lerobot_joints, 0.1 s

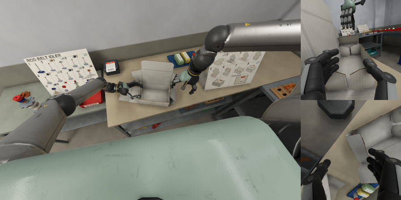R joints 114 60 -120 130 -70 -1 107, 428 -265 193, 11 6 -99, 63 77 12, 93, tips 0 -63 146, 23 52 147, 0 48 147, -23 52 147. L joints 57 19 -90 43 -45 77 91, 520 -11 93, -30 -95 0, -93 29 -22, 60, tips 0 40 145, 23 -38 147, 0 -38 147, -23 -38 146. Torso joints 838. Base. Head -11 62. Camera 116 -13 696, 46 -9 -88, -18 -98 0
{"right_j1.pos": 113.8, "right_j2.pos": 59.8, "right_j3.pos": -119.7, "right_j4.pos": 130.2, "right_j5.pos": -70.2, "right_j6.pos": -1.3, "right_j7.pos": 107.3, "right_grip.pos": 74, "right_thumb_x.pos": 0.0, "right_thumb_y.pos": -62.7, "right_thumb_z.pos": 145.6, "right_index_x.pos": 23.0, "right_index_y.pos": 51.8, "right_index_z.pos": 147.1, "right_middle_x.pos": 0.0, "right_middle_y.pos": 48.3, "right_middle_z.pos": 146.8, "right_ring_x.pos": -23.0, "right_ring_y.pos": 52.0, "right_ring_z.pos": 146.8, "left_j1.pos": 56.6, "left_j2.pos": 19.1, "left_j3.pos": -90.3, "left_j4.pos": 43.0, "left_j5.pos": -45.1, "left_j6.pos": 77.0, "left_j7.pos": 90.7, "left_grip.pos": 48, "left_thumb_x.pos": 0.0, "left_thumb_y.pos": 40.3, "left_thumb_z.pos": 145.0, "left_index_x.pos": 23.0, "left_index_y.pos": -38.2, "left_index_z.pos": 146.7, "left_middle_x.pos": 0.0, "left_middle_y.pos": -37.9, "left_middle_z.pos": 146.8, "left_ring_x.pos": -23.0, "left_ring_y.pos": -38.4, "left_ring_z.pos": 146.4, "t1.pos": 838.3, "forward.pos": 0.0, "left.pos": 0.0, "turn_left.pos": 0.0, "pan.pos": -10.6, "tilt.pos": 61.9}

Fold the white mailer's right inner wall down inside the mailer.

{"right_j1.pos": 113.6, "right_j2.pos": 69.3, "right_j3.pos": -120.6, "right_j4.pos": 131.7, "right_j5.pos": -66.9, "right_j6.pos": -6.2, "right_j7.pos": 93.2, "right_grip.pos": 59, "right_thumb_x.pos": 0.0, "right_thumb_y.pos": -52.7, "right_thumb_z.pos": 145.6, "right_index_x.pos": 23.0, "right_index_y.pos": 40.8, "right_index_z.pos": 147.1, "right_middle_x.pos": 0.0, "right_middle_y.pos": 37.4, "right_middle_z.pos": 146.8, "right_ring_x.pos": -23.0, "right_ring_y.pos": 41.0, "right_ring_z.pos": 146.8, "left_j1.pos": 56.1, "left_j2.pos": 18.6, "left_j3.pos": -91.4, "left_j4.pos": 41.8, "left_j5.pos": -44.0, "left_j6.pos": 77.6, "left_j7.pos": 90.0, "left_grip.pos": 53, "left_thumb_x.pos": 0.0, "left_thumb_y.pos": 45.8, "left_thumb_z.pos": 145.0, "left_index_x.pos": 23.0, "left_index_y.pos": -38.9, "left_index_z.pos": 146.4, "left_middle_x.pos": 0.0, "left_middle_y.pos": -38.2, "left_middle_z.pos": 146.9, "left_ring_x.pos": -23.0, "left_ring_y.pos": -36.8, "left_ring_z.pos": 146.4, "t1.pos": 837.4, "forward.pos": 0.1, "left.pos": 0.1, "turn_left.pos": 0.0, "pan.pos": -10.7, "tilt.pos": 61.9}
